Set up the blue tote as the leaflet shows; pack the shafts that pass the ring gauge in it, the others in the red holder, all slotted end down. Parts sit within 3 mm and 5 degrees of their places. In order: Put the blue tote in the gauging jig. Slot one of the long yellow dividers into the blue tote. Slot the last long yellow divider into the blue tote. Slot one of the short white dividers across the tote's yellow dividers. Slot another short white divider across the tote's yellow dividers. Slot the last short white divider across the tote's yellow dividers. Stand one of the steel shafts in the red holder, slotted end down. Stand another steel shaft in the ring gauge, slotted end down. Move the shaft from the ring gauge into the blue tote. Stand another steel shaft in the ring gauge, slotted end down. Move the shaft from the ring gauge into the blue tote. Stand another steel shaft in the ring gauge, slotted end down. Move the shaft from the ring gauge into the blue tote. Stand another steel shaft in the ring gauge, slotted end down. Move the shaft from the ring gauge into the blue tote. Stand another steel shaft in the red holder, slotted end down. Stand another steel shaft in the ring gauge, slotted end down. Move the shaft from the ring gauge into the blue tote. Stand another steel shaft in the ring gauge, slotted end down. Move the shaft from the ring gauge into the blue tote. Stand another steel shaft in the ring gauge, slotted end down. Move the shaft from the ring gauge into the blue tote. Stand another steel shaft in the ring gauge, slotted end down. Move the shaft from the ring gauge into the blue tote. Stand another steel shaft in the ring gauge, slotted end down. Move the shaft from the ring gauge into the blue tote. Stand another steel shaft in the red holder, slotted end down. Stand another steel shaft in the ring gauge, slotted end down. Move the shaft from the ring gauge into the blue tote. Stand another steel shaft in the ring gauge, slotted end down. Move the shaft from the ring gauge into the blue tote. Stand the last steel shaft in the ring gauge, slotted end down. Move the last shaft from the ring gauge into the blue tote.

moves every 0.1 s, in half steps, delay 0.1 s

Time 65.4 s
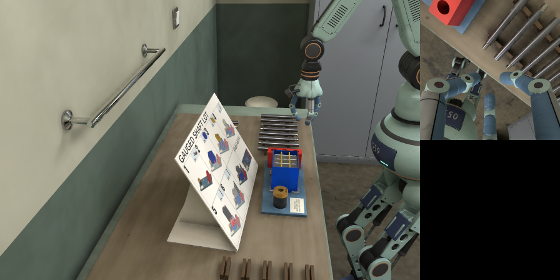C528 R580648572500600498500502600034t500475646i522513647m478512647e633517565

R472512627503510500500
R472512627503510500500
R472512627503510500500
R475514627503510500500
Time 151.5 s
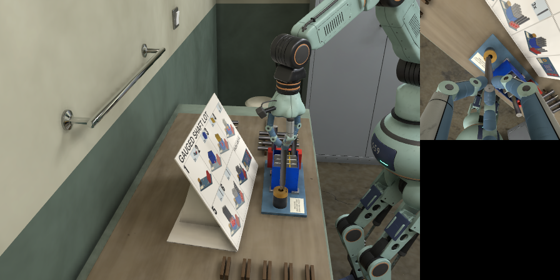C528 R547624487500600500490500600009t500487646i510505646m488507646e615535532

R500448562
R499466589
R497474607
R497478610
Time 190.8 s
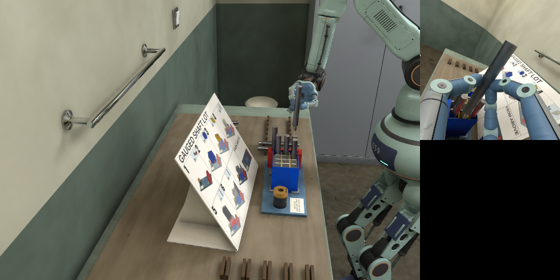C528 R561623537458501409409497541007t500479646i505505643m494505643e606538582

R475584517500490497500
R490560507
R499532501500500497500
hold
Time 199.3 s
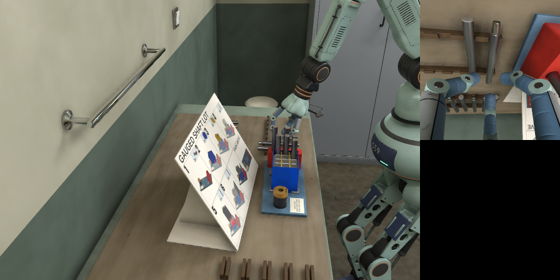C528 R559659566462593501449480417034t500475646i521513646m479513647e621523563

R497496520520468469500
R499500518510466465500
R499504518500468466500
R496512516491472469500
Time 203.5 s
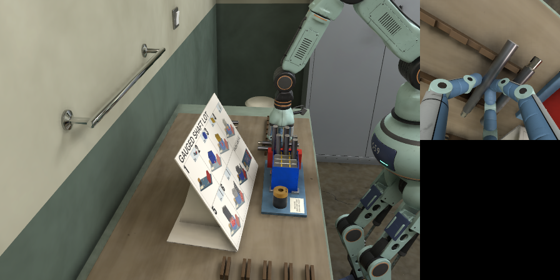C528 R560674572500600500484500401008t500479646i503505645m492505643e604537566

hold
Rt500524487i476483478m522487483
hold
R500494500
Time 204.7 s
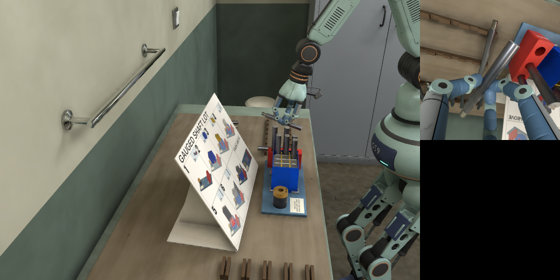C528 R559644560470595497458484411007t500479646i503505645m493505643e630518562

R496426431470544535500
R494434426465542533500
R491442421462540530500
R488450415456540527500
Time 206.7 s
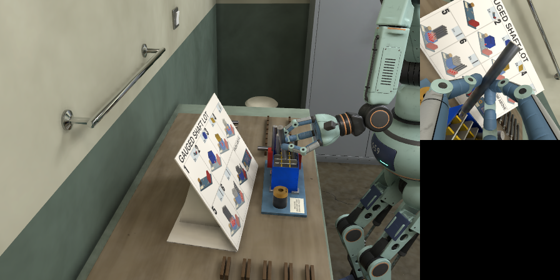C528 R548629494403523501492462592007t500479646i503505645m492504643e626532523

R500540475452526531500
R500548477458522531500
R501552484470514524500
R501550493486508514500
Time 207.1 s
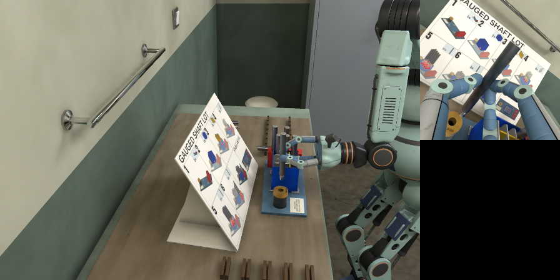C528 R548638489401503514514495599007t500479646i503505645m492504643e620550506

R500530497
R500512500499500501500
hold
hold
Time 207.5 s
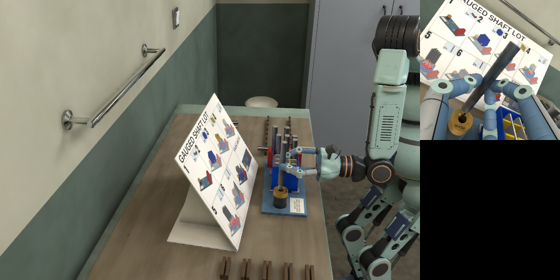C528 R548644489401500516516500599007t500479646i503505645m492504643e617560500

R500500500506500494500
R500502500510500490500
R500502500507500493500
R499504501
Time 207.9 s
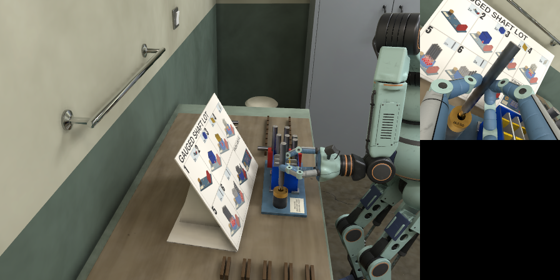C528 R548644489401503516516495599007t500479646i503505645m492504643e618559501

R500510500
R500514500
hold
hold
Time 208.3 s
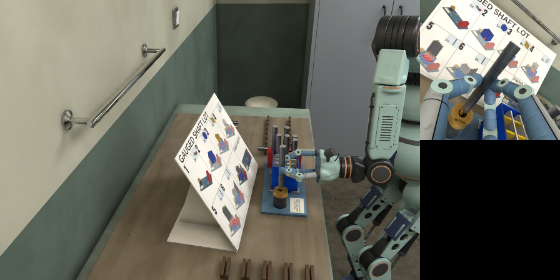C528 R548647489401504516516494599007t500479646i503505645m492504643e617560500

hold
R501508501501500504500
R503514500501500510500
R501514499501500510500
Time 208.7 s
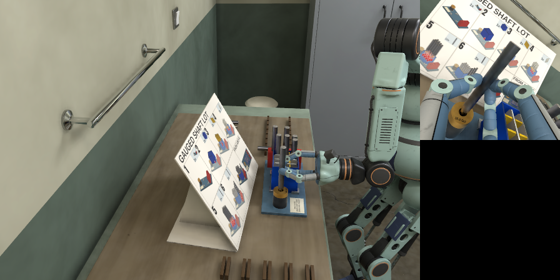C528 R548648489401501516516494598007t500479646i503505645m492504643e617562500

R503512500501500510500
R506510500501500510500
R508508500501500513500
R510506499501502513500
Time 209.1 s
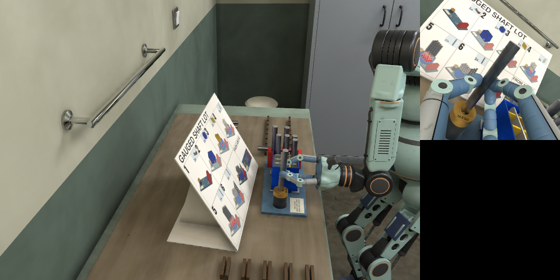C528 R549650489402493517517495598007t500479646i503505645m493505643e616568497

R508506497501500510500
R507506499501500507500
R504506499
R500502500500500497500
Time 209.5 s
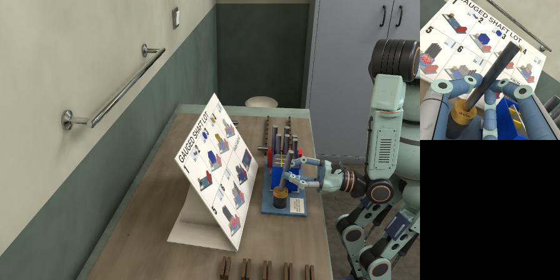C528 R551651489402486517518495598007t500479646i503505645m493505643e615573495

R496500501500500489500
R492500503499500484500
R489500503497500483500
R489500503497500483500
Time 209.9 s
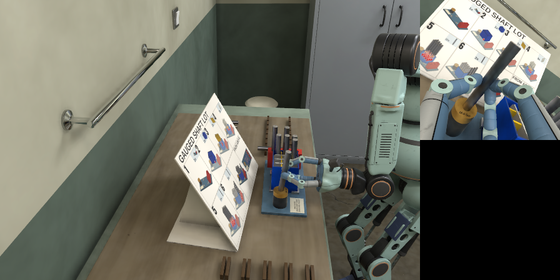C528 R549651489402494517517494598007t500479646i503505645m492504643e616570496

R493496501497500486500
R496496501
R497498500500500497500
hold
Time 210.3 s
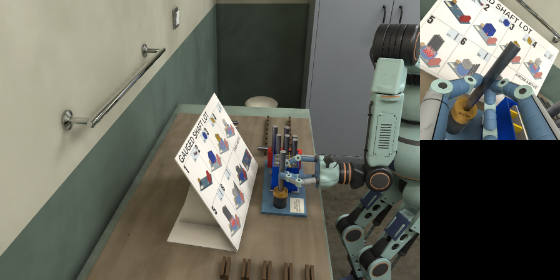C528 R548651489401503517517495598007t500479646i502505645m492504643e616565498

hold
R500506500
R500514500
R500524500
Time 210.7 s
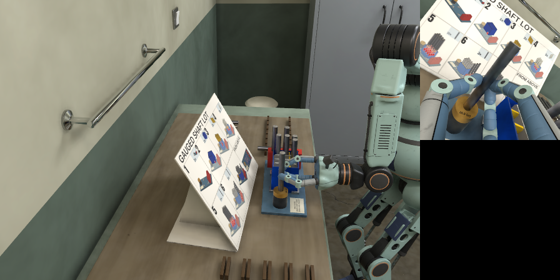C528 R548652489401503517517494598007t500479646i503505645m492504643e616565498

R500528500
R500524500
R500518500
R500510500
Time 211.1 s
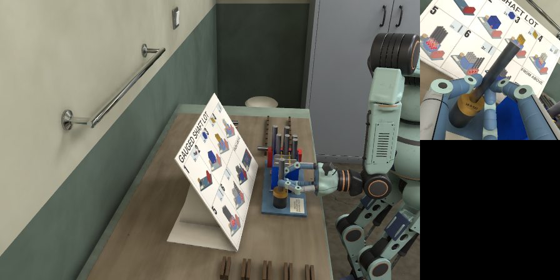C528 R548657489401503517517494598007t500479646i503505645m493505643e615570497

hold
hold
hold
R499498501t500513494i487490490m512493492
Rt500501500i499500500m501500500
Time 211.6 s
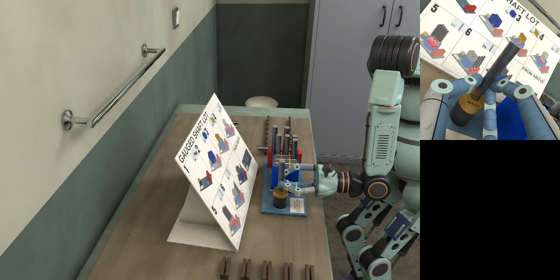C528 R548658489401503517517494598007t500479646i503505645m492504643e615571496

Rt500498500i502501500m498501500
R500498500t500496500i504502500m497502500
Rt500490499i515507500m490506501
R500496500499500499500t500489499i518508501m488507502
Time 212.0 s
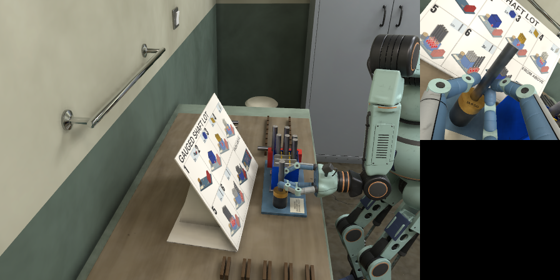C528 R548658489401503517517494598014t500475647i505507645m490506644e615571496

R500480500496496493500t500494500i517507501m489506502
R503466500491492486500t500502501i510503501m493504502
R504466501483486472500t500505500m496502501
R506474500476480459500t500504500
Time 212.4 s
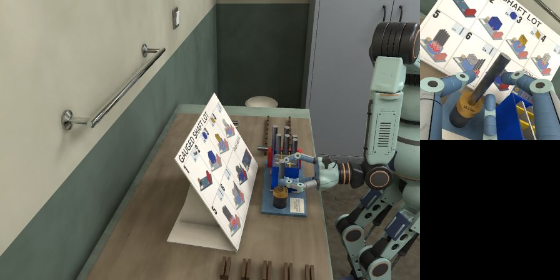C528 R548653489401512512512498599040t500469647i523514646m478513646e616564499

R506482500472478452500
R504486501469480449500
R503488503469484446500
R501486501470484445500
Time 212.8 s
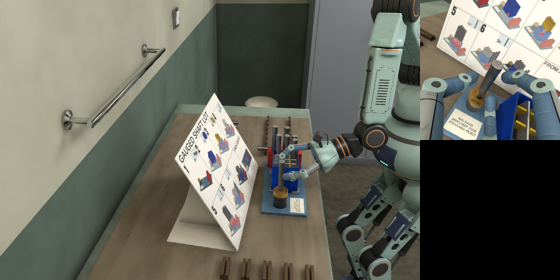C528 R549651488411545491500518598039t500472646i524514646m476514646e619542515

R496482501474484446500
R490480501480484446500
R487478501489484449500
R486476500494484452500
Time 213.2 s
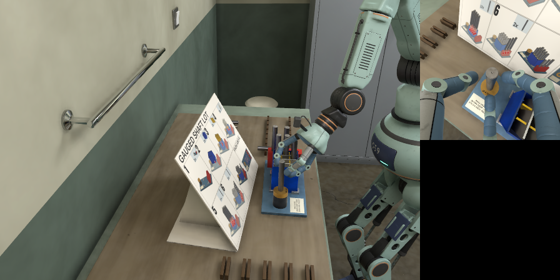C528 R549648488437573473499535594039t500472646i524514646m476514646e623529533

R483476500501482453500
R483476500511482455500
R484476496520482458500
R487478496527482462500
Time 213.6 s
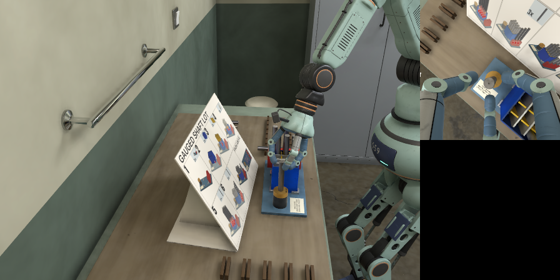C528 R547643488469590470499531595039t500472646i524514646m476514646e622527540

R490482493532482465500
R493486490538484467500
R494494492534490474500
R497504494524496484500
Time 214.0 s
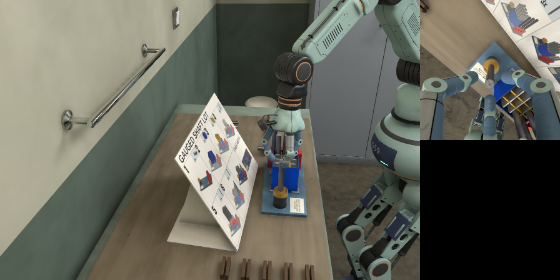C528 R546639487495600492492508599039t500472646i524514646m476514646e615534534

R500506497513498493500
R501502499504498499500
hold
hold
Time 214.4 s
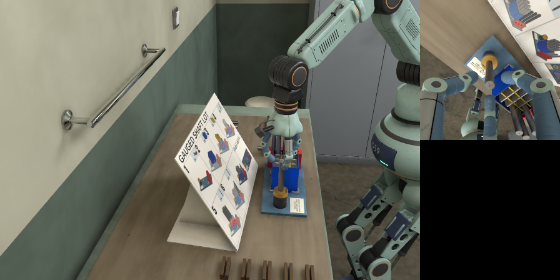C528 R546640487500600500490500600039t500472646i524514646m476514646e611539530

R499504499t500505500i496498500m504498500
R499506499
Ri496498500m504498500
Rt500505500i496498500m504498500
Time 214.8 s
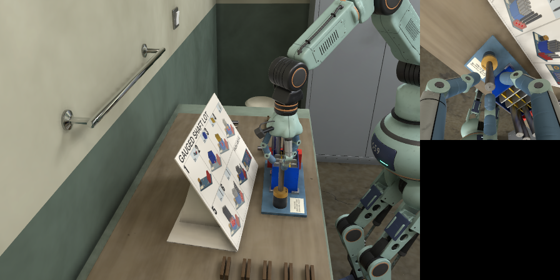C528 R546640487500600500490500600032t500476646i521512646m479512646e611539530

Ri496498500m504498500
Rt500505500i496498500m504498500
Rt500505500i496497500m504498500
Rt500505500i496497500m504497500
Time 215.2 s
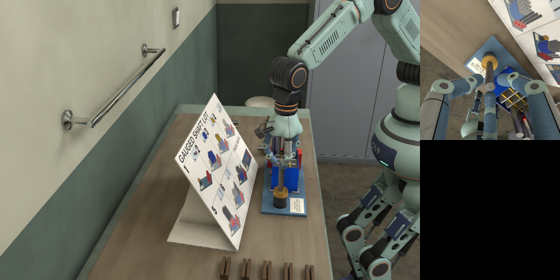C528 R546640487500600500490500600023t500481646i517510646m483510646e611539530

Rt500505500i496497500m504497500
Rt500505500i496498500m504497500
Rt500505500i496498500m504498500
Rt500501499i499499499m501499499
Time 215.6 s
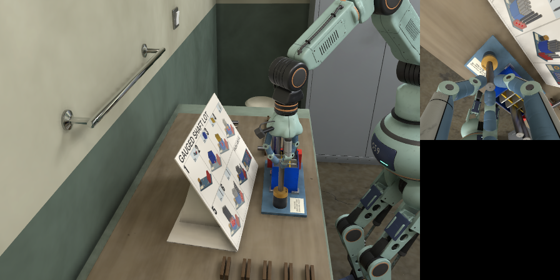C528 R546640487500600500490500600013t500486647i513508647m487508647e611539530

Rt500508496i489494494m511494494
R500502500t500516490i480488486m520488486
Rt500521487i474485481m526485481
Rt500518490i478487485m522487485
R501498499t500513493i483490489m518489489
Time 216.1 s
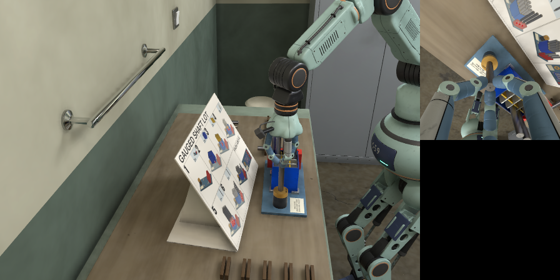C528 R546641487500600500490500600010t500488646i511507646m488507646e611539530

R504498499
R503496500
R500490500
R500482500
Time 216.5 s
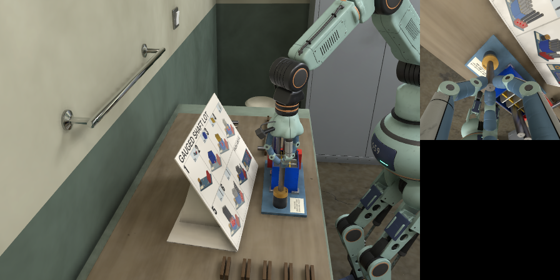C528 R547641486500600500490500600010t500488646i511507646m488507646e612539530

R500476500
R500472500t500514492i482489488m519489487
R500470500t500516491i479488486m522487485
R501472499t500518490i477487484m524486483
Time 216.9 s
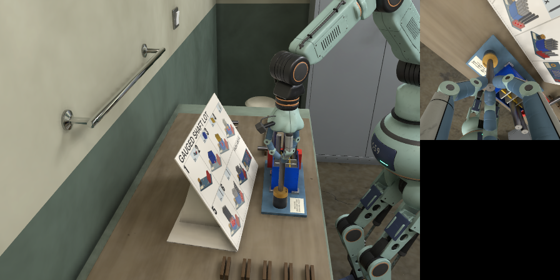C528 R547636486500600500490500600010t500488646i511507646m488507646e613537531

R500470500t500519489i476486483m525485482
R500458500
R501444504
R504436518
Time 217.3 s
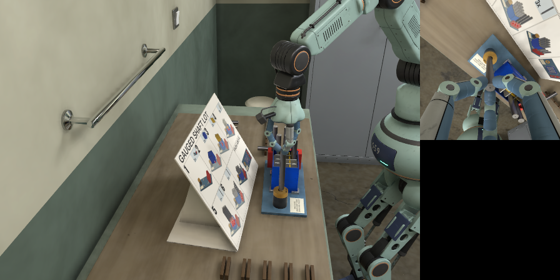C528 R547629486500600500490500600009t500488646i511506646m488507646e615535532

R509434540
R511448574
R516464600
R521472606
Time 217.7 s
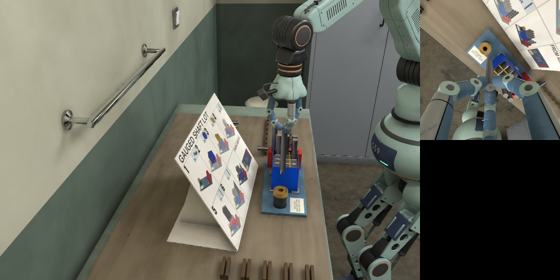C528 R548616495500600499490500600009t500488646i511506646m488507646e620528538

R527474595
R524492566
R518512538
R509520517
